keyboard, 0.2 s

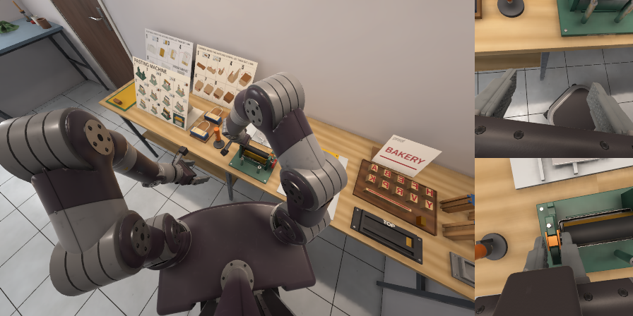R 27 627 455, 21 91 37, 87 0 -49, 22. L -165 617 297, 44 79 43, 71 -1 -70, 94. Base. Camera 748, 0 86 51, 100 0 0

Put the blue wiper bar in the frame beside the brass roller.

R> a3 r14 s5 z10
